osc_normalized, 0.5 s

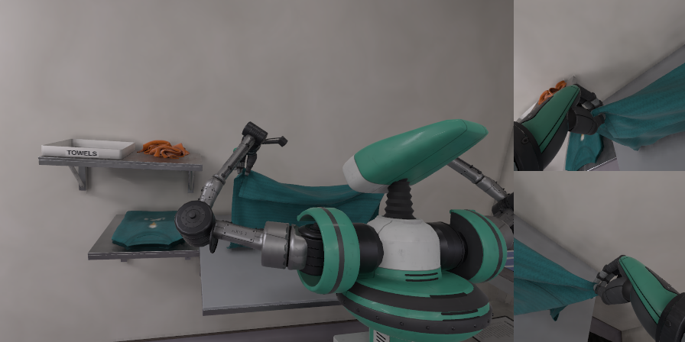R 522 -300 1151, 27 -1 -96, 96 -1 27, 0, tips 16 47 122, 20 60 126, 4 58 125, -13 53 122, -27 55 109. L 528 304 1148, 29 0 -96, -96 1 -29, 0, tips 17 -46 121, 22 -62 125, 3 -60 124, -12 -56 122, -28 -58 109. Base. Camera -477 514 1354, 95 -24 -19, -22 -97 9

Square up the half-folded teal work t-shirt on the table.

[-0.012, 0.004, 0.121, -0.003, -0.013, 0.000, 1.00, 0.000, 0.000, 0.000, 0.000, 0.000, 0.000, 0.000, 0.000, 0.000, 0.000, 0.000, 0.000, 0.000, 0.000, 0.000, -0.013, 0.000, 0.126, -0.003, -0.012, 0.000, 1.00, 0.000, 0.000, 0.000, 0.000, 0.000, 0.000, 0.000, 0.000, 0.000, 0.000, 0.000, 0.000, 0.000, 0.000, 0.000, 0.000, 0.000, 0.000]
